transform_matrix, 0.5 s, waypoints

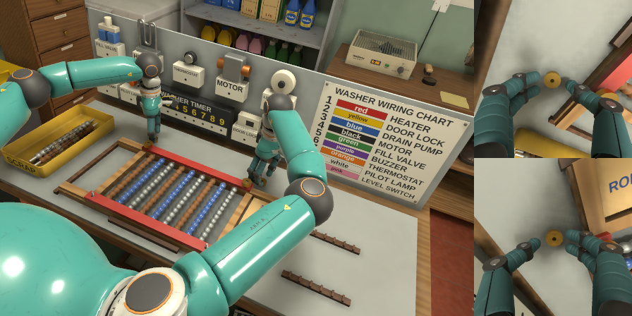R 635 -220 45, -1 0 -100, -94 34 1, 36, tips 0 -27 145, 12 26 146, -12 26 146. L 636 163 47, 1 0 -100, -87 -50 -1, 36, tips 0 27 145, 12 -26 147, -12 -26 146. Base. Camera -93 -379 710, 73 25 -64, 41 -91 11
right matrix: -0.341 -0.940 -0.008 0.635 -0.940 0.341 -0.004 -0.220 0.007 0.006 -1.000 0.045; gripper: 0.036; thumb: 0.000 -0.027 0.145; index: 0.012 0.026 0.146; middle: -0.012 0.026 0.146
left matrix: 0.498 -0.867 0.009 0.636 -0.867 -0.498 -0.004 0.163 0.008 -0.006 -1.000 0.047; gripper: 0.036; thumb: 0.000 0.027 0.145; index: 0.012 -0.026 0.147; middle: -0.012 -0.026 0.146
base: 0.000 0.000 0.000

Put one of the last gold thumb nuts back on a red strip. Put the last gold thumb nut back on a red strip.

right matrix: -0.341 -0.940 -0.008 0.635 -0.940 0.341 -0.004 -0.220 0.006 0.006 -1.000 0.030; gripper: 0.026; thumb: 0.000 -0.021 0.145; index: 0.012 0.020 0.147; middle: -0.012 0.022 0.146
left matrix: 0.498 -0.867 0.009 0.636 -0.867 -0.498 -0.004 0.163 0.008 -0.006 -1.000 0.031; gripper: 0.026; thumb: 0.000 0.021 0.145; index: 0.012 -0.021 0.147; middle: -0.012 -0.022 0.146
